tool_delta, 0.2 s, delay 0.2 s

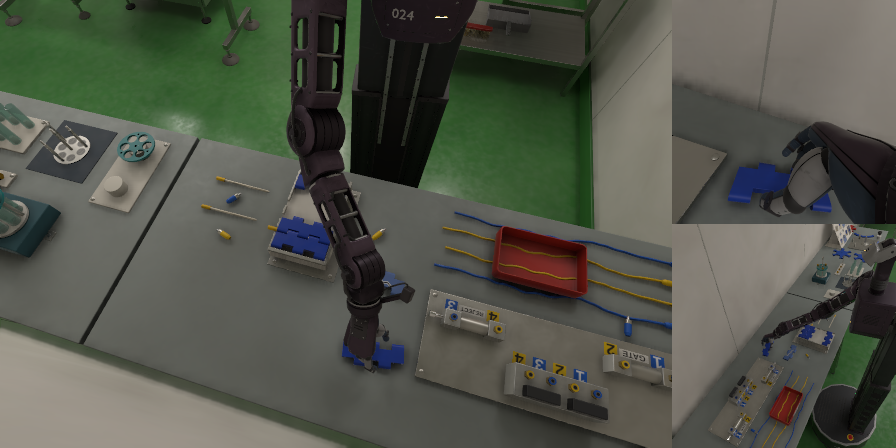R 73 767 88, 38 91 -18, -42 0 -91, 33, tips 13 7 104, 13 71 105, 6 36 62, -8 34 55, -18 33 50. Base. Camera 808, -2 90 44, 100 2 0

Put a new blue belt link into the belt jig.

R488498522501500499500t500500500i500500500m500500500r500500500l500500500
